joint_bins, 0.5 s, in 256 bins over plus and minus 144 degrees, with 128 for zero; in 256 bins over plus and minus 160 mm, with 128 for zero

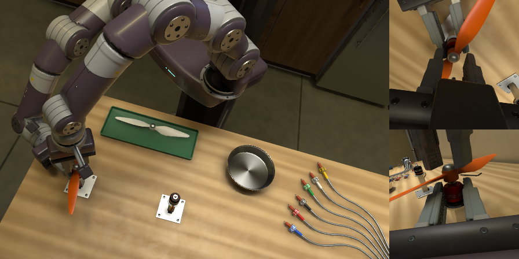R joints -16 102 -12 54 -81 -93 -145, 499 167 935, -18 97 13, 98 19 -1, 28. L joints -3 35 14 91 0 40 -105, 498 168 983, 1 0 -100, -95 30 -1, 32. Torso joints 757. Base. Camera 601 551 1795, -44 -32 -84, -79 59 18

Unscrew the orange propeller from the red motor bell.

128 128 128 128 128 128 128 0 128 129 129 128 128 126 115 87 128 128 128 128
